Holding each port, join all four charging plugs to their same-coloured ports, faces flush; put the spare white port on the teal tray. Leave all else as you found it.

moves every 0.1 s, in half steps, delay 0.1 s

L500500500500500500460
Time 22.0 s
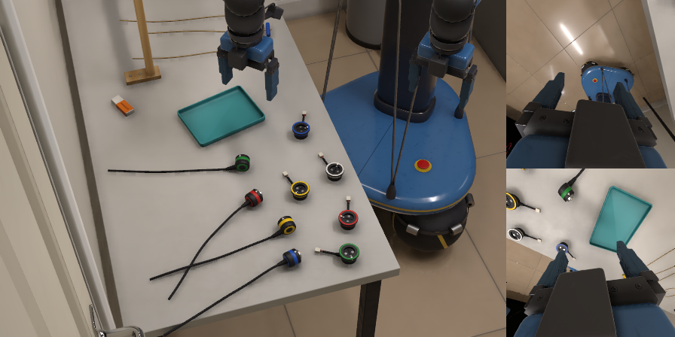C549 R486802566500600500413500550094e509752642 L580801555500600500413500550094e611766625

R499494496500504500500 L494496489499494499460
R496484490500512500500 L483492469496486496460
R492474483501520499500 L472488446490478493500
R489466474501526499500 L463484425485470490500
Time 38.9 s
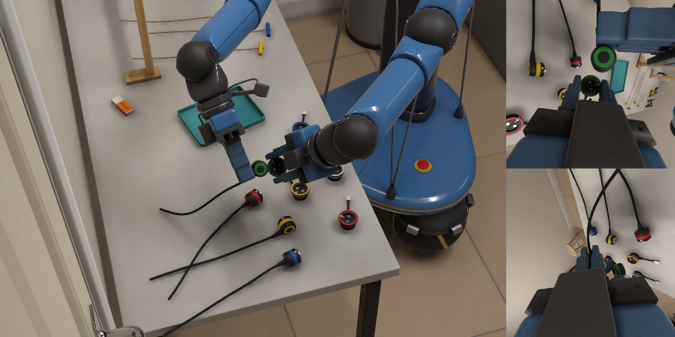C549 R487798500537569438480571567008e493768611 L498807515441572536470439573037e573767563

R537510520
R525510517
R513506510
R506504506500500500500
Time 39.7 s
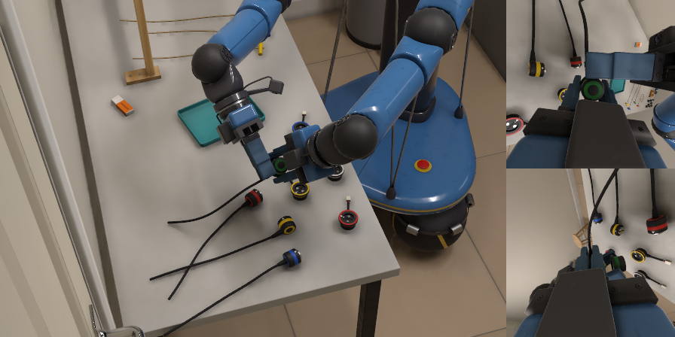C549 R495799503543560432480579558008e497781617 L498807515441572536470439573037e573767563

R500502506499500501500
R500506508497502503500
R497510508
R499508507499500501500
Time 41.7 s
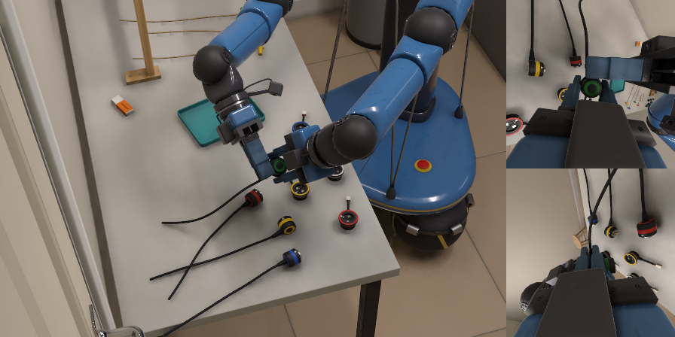C549 R495803506541559430478581555008e497787620 L498807516442572537470439573037e573767563

R501498501
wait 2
R501500501500500500510
R501500501500500500507
hold
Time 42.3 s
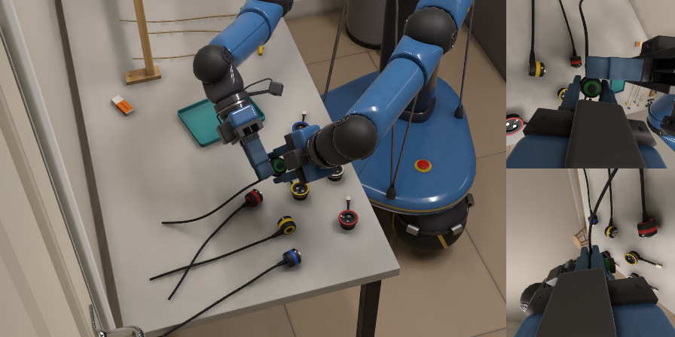C549 R495803506541559430478580555008e497786620 L498807516441572536470439573037e573767563

hold
hold
R500502503
R497494508
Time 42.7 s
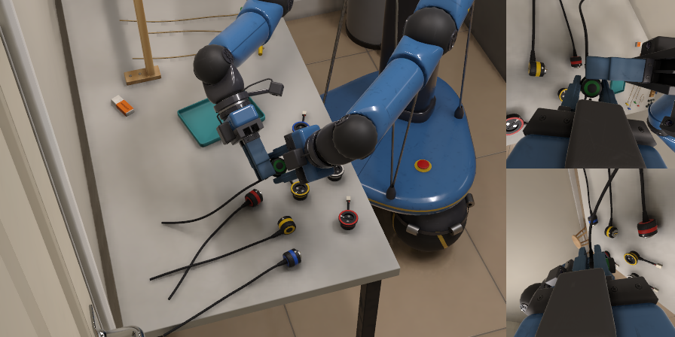C549 R495803506541559431478580555015e497786620 L498807516441572536470439573037e573767563

R488482520
R486478522 L509502492496496499500
R491484517 L520510480492490494500
R496490510 L534516464486484489500
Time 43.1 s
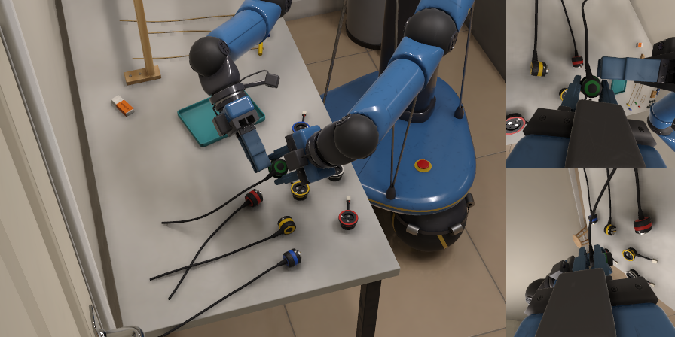C549 R493800509541559430478580555015e496788621 L499808514441574533468441574037e574768563

R497492508 L549522450482480484500
R496490510 L559524440479478484500
R494488511 L567524434478476483500
R493488510 L572524430475472480500
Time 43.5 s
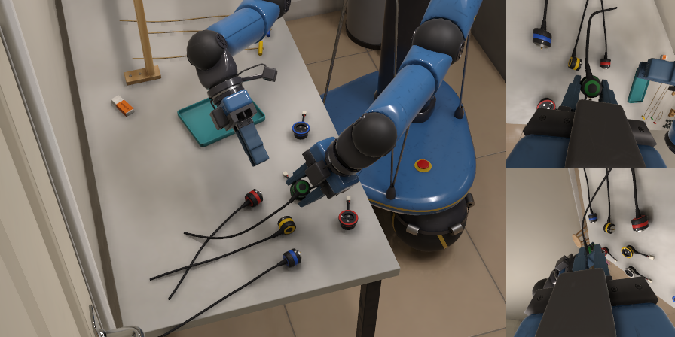C549 R492798511541559431478580555015e496789622 L510813502446583513450456575037e578775564

R493486510 L570526432473472478500
R496486510 L567532434473472478500
R496486510 L562536437471470478500
R496484507 L549540450472470480500
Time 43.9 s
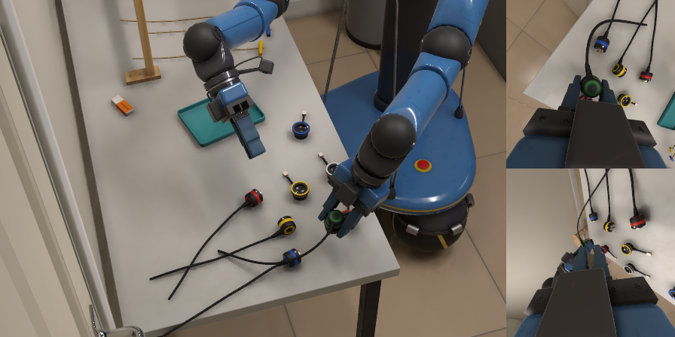C549 R490795513541559431478580555015e495789623 L526819487461591486430480568037e583781566

R496482507 L531540469476472481500
R497484508 L516534485482482487500
R496486507 L504528496490492493500
R497490506 L500522500
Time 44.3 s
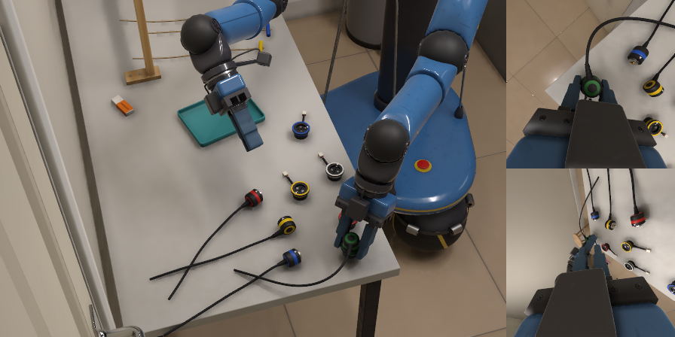C549 R489792515541559431478580555015e494789623 L532828480475591466418499557037e583787571

R499492504 L499514501
hold
hold
hold
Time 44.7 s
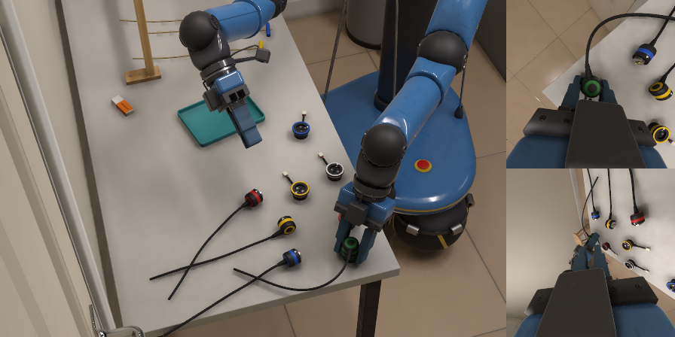C549 R489791516541559431478580556015e494789623 L532830481476591465417500556037e583788571

hold
R500498500500500500507 L500500500500500500515
hold
hold
hold
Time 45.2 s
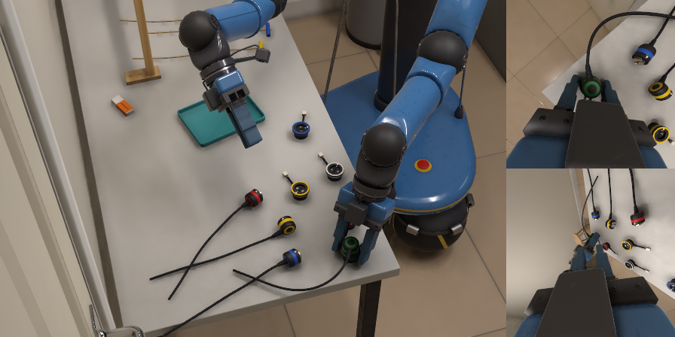C549 R489790516541559431478580556022e494789623 L532830481476591465417500556051e583788571

R501500501501500499500 L501496501
R503502503507500499500 L506480509
R504504501513498499500 L511460517
R508506500518498496500 L512440524499506501500
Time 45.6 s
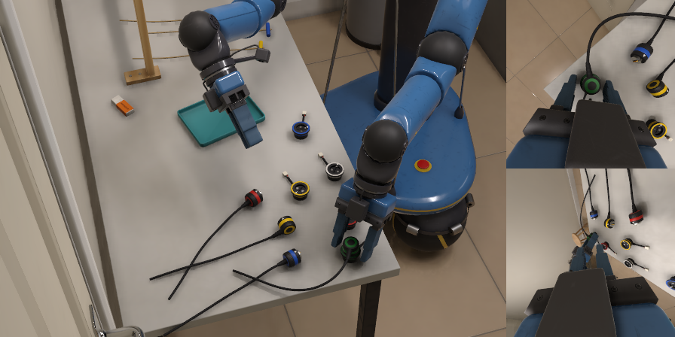C549 R489791516542561433479578558022e494788623 L533827482476590465417500556052e583789572

R513508502523498495500 L507432530497516503500
R513512502528496495500 L474452536494532508500
R513514502531496495500 L436480543491546511500
R513512502530498493500 L409504541490548513500
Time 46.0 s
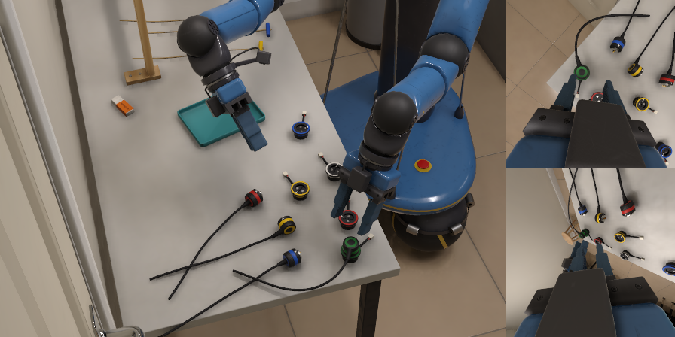C549 R492793516546571447480567572022e493781617 L530816489466588467429499570052e585792574

R511510503528498495500 L401518538491544511500
R508508503524498496500 L415520533493536510500
R508504503517498497500 L433514526494530508500
R506502503510498499500 L455508519496520507500
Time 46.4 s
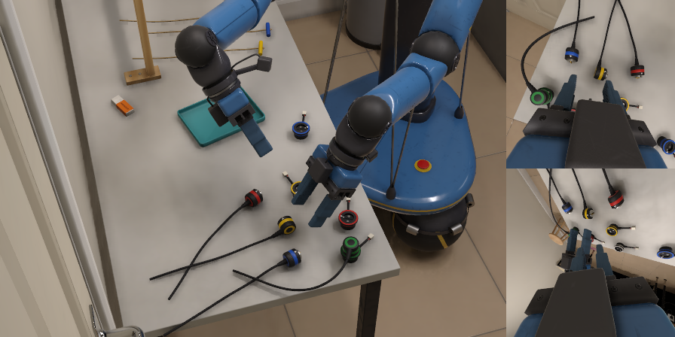C549 R494796516550578463481552583022e493769611 L510819497450583475454500589052e581793577

R503500500504498499500 L476502512497512506500
R501500501503500500500 L490500507
L496498501500502500500
R500500500500500500500 L500498500
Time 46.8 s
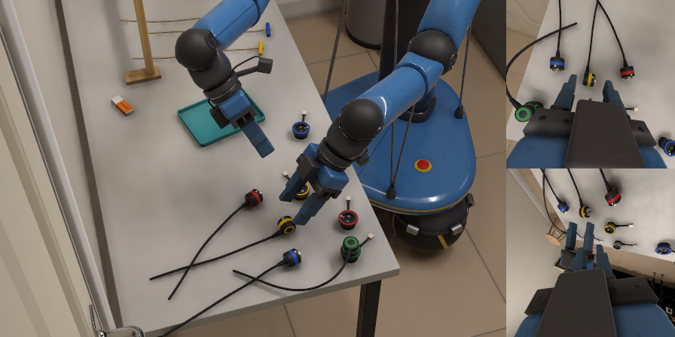C549 R495796516551579466481549585022e493765610 L505820499446581478462500592052e579793578

hold
R500498500
hold
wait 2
L496514501500500500496
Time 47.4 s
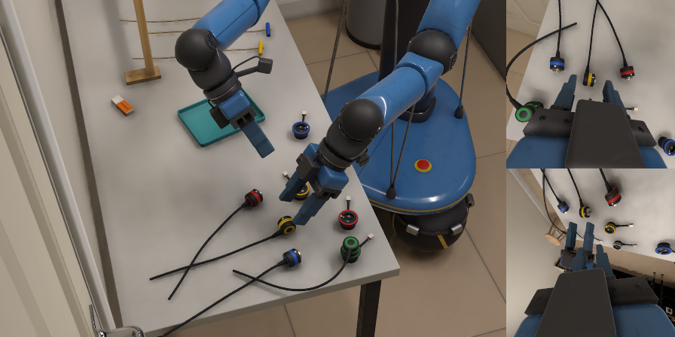C549 R495796516551579466481549585022e493765610 L505820499446581478462500592052e579792578

L492530500
L490538498
L490534496
L492526497
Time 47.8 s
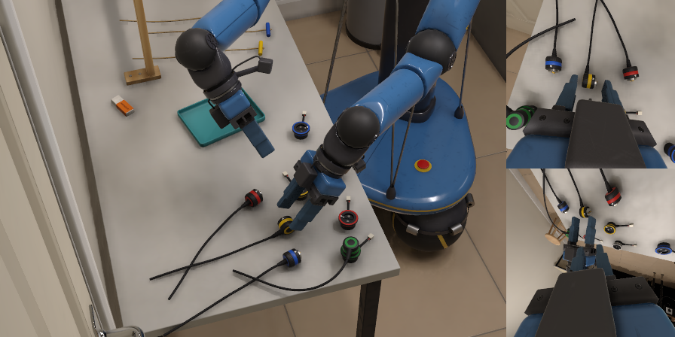C549 R495796516551579466481549585022e493765610 L504826499446581478462500592048e579792578

L496516499
L499508499
hold
hold
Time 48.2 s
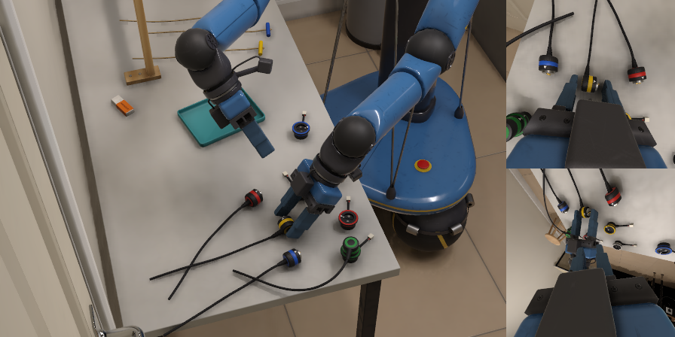C549 R495796516551579466481549585022e493765610 L502830498446581478462500592048e578792578

hold
L501500501500500500460
L501498501500500500460
L500498500500500500460
hold
L499500501500500500460
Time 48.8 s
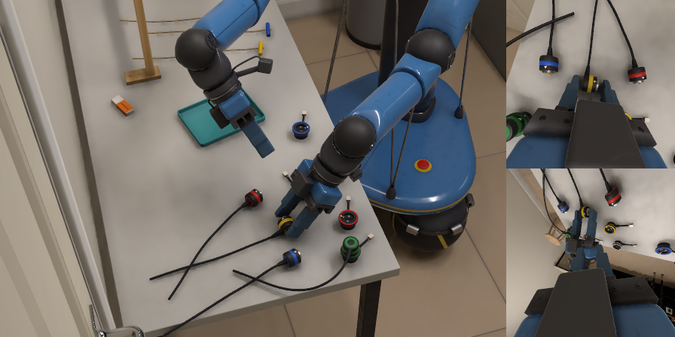C549 R495796516551579466481549585022e493765610 L502830498446581478462500592035e578792578

L499500501500500500469
hold
hold
R500500500 L501488501497502500500
R503504500 L501468501
